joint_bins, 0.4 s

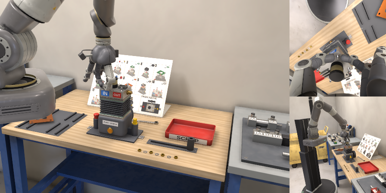R joints 28 36 70 130 -63 56 -37, 397 215 993, 0 0 -100, -13 99 0, 16, tips 0 -20 158, 30 119 162, 0 18 160, -30 124 157. Torso joints 822. Base. Camera 46 -879 1354, 42 85 -33, 90 -43 4

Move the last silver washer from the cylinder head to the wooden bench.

128 128 128 128 128 128 128 4 128 133 128 128 128 128 128 122 128 128 128 128 128 128 128 128
